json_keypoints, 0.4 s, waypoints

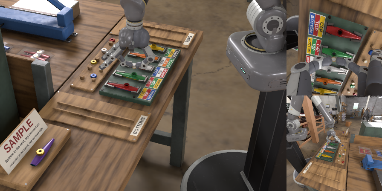R 492 -161 55, 2 -1 -100, 93 -37 2, 10, tips 0 -18 158, 30 118 163, 0 15 160, -30 122 159. Base. Camera 790 1213 976, -19 -78 -60, -97 23 1
{"arm": {"points": [490.6, -159.8, 174.6, 478.6, -155.1, 54.4, 506.3, -166.0, 54.9], "thumb": [0.0, -18.3, 158.0], "index": [30.3, 118.0, 162.8], "middle": [0.0, 14.7, 159.9], "ring": [-30.3, 122.2, 159.3]}, "base": [0.0, 0.0, 0.000]}

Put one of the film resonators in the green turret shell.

{"arm": {"points": [491.4, -159.2, 160.5, 480.3, -154.6, 40.3, 506.2, -164.9, 40.7], "thumb": [0.0, -17.5, 157.6], "index": [30.3, 122.1, 158.7], "middle": [0.0, 13.4, 159.6], "ring": [-30.3, 122.4, 159.2]}}
